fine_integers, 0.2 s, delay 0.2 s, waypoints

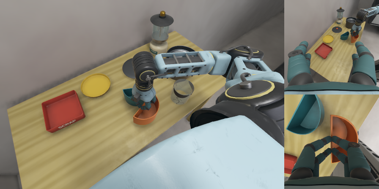R 323 -198 134, 0 0 -100, -94 -34 0, 0, tips 19 -6 130, 19 7 131, -19 6 131, -19 -7 131. L 350 280 450, 45 -76 -47, -87 -49 -5, 112, tips 19 66 131, 19 -66 131, -19 -66 131, -19 66 131. Base. Head -35 58. Camera 109 -39 633, 43 -30 -85, -57 -82 0
32347,-19755,13431,-25720,17961,-10,0,1871,-609,12955,1857,661,13052,-1857,622,13099,-1857,-654,13066,34963,27965,44960,20081,-12124,12426,11170,1856,6612,13103,1857,-6614,13101,-1857,-6614,13101,-1857,6616,13100,0,0,0,-6102,10107

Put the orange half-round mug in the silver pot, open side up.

33166,-20328,21431,-25786,17816,-187,0,1870,1100,12044,1857,-2244,11118,-1857,-2371,11076,-1857,2321,11049,34978,27950,44962,20079,-12132,12438,11170,1856,6612,13103,1857,-6616,13100,-1857,-6616,13100,-1857,6616,13100,3,3,0,-6095,10106
